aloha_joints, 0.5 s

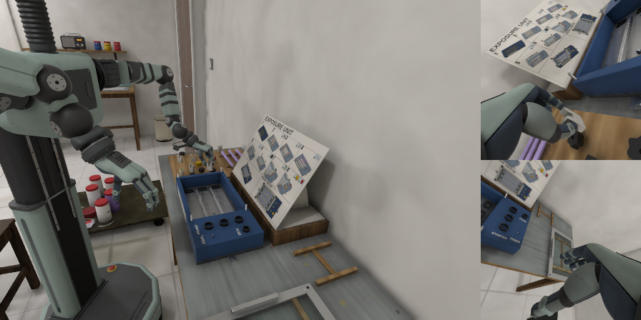R joints 139 55 37 134 51 23 -23, 443 -249 1058, 0 0 -100, 100 1 0, 81, tips 13 -8 104, 18 87 105, 3 87 105, -11 87 102. L joints 90 72 24 112 -36 28 -96, 438 344 874, 32 -3 -95, -94 10 -32, 13, tips 13 -22 104, 13 -57 105, 6 -38 53, -9 -35 47. Torso joints 836. Base. Camera 741 -670 1376, -14 90 -42, 98 17 4
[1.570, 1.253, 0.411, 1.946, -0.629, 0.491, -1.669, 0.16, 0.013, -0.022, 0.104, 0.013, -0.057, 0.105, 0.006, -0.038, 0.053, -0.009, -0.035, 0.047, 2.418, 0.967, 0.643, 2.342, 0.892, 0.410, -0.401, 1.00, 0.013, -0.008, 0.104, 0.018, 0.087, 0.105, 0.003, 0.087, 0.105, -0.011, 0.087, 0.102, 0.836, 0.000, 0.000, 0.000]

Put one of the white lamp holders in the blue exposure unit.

[1.574, 1.277, 0.430, 1.998, -0.622, 0.546, -1.704, 0.00, 0.014, -0.037, 0.100, 0.015, -0.042, 0.101, 0.006, -0.038, 0.053, -0.008, -0.035, 0.048, 2.419, 0.969, 0.642, 2.343, 0.892, 0.412, -0.401, 1.00, 0.013, -0.008, 0.104, 0.018, 0.087, 0.105, 0.003, 0.088, 0.105, -0.011, 0.087, 0.102, 0.837, 0.000, 0.000, 0.000]
